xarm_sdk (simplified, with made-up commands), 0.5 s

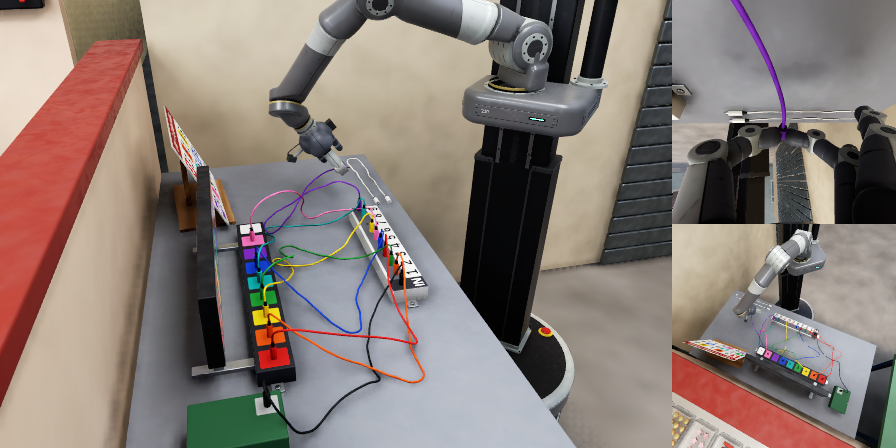R 181 -441 888, -53 30 -79, -61 -78 12, 4, tips 0 -16 159, 30 100 174, 0 12 161, -30 98 175. Base. Camera 1479 369 1535, -74 -47 -48, -53 85 -1
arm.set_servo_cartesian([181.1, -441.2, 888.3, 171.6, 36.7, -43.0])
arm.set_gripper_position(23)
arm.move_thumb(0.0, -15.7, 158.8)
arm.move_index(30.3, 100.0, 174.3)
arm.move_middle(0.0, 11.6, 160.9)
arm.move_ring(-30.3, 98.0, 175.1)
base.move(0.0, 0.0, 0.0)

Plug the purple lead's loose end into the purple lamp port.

arm.set_servo_cartesian([252.1, -433.3, 984.1, 166.2, 19.6, -52.0])
arm.set_gripper_position(0)
arm.move_thumb(0.0, 3.7, 145.2)
arm.move_index(30.3, 95.4, 175.8)
arm.move_middle(0.0, -19.4, 137.9)
arm.move_ring(-30.3, 95.0, 176.5)
